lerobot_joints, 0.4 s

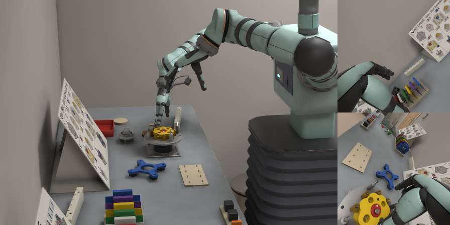R joints 55 77 -68 106 114 -44 -23, 449 -251 134, 0 0 -100, 44 90 0, 58, tips 13 -8 104, 13 87 104, 5 36 62. L joints 100 88 -70 126 110 -91 91, 437 240 405, 0 0 -100, -100 0 0, 81, tips 13 10 103, 18 -89 104, 3 -90 105. Torso joints 305. Base. Camera 646 1688 859, -11 -94 -34, -99 11 0
{"right_j1.pos": 54.8, "right_j2.pos": 77.0, "right_j3.pos": -68.1, "right_j4.pos": 105.6, "right_j5.pos": 114.0, "right_j6.pos": -44.5, "right_j7.pos": -23.1, "right_grip.pos": 72, "right_thumb_x.pos": 13.1, "right_thumb_y.pos": -8.5, "right_thumb_z.pos": 103.9, "right_index_x.pos": 12.8, "right_index_y.pos": 87.2, "right_index_z.pos": 104.5, "right_middle_x.pos": 5.1, "right_middle_y.pos": 36.5, "right_middle_z.pos": 62.4, "left_j1.pos": 99.8, "left_j2.pos": 88.4, "left_j3.pos": -70.2, "left_j4.pos": 126.1, "left_j5.pos": 110.4, "left_j6.pos": -91.5, "left_j7.pos": 91.1, "left_grip.pos": 100, "left_thumb_x.pos": 12.7, "left_thumb_y.pos": 10.3, "left_thumb_z.pos": 103.3, "left_index_x.pos": 17.8, "left_index_y.pos": -89.0, "left_index_z.pos": 104.3, "left_middle_x.pos": 3.4, "left_middle_y.pos": -89.5, "left_middle_z.pos": 105.2, "t1.pos": 305.4, "forward.pos": 0.0, "left.pos": 0.0, "turn_left.pos": 0.0}

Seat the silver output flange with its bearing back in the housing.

{"right_j1.pos": 54.9, "right_j2.pos": 77.1, "right_j3.pos": -68.0, "right_j4.pos": 105.7, "right_j5.pos": 114.2, "right_j6.pos": -44.7, "right_j7.pos": -23.0, "right_grip.pos": 73, "right_thumb_x.pos": 13.1, "right_thumb_y.pos": -9.5, "right_thumb_z.pos": 103.9, "right_index_x.pos": 13.8, "right_index_y.pos": 88.2, "right_index_z.pos": 104.5, "right_middle_x.pos": 5.1, "right_middle_y.pos": 37.5, "right_middle_z.pos": 72.4, "left_j1.pos": 99.8, "left_j2.pos": 88.4, "left_j3.pos": -70.1, "left_j4.pos": 126.1, "left_j5.pos": 110.4, "left_j6.pos": -91.5, "left_j7.pos": 91.1, "left_grip.pos": 100, "left_thumb_x.pos": 12.7, "left_thumb_y.pos": 10.3, "left_thumb_z.pos": 103.3, "left_index_x.pos": 17.8, "left_index_y.pos": -89.0, "left_index_z.pos": 104.3, "left_middle_x.pos": 3.4, "left_middle_y.pos": -89.5, "left_middle_z.pos": 105.2, "t1.pos": 305.4, "forward.pos": 0.0, "left.pos": 0.0, "turn_left.pos": 0.0}
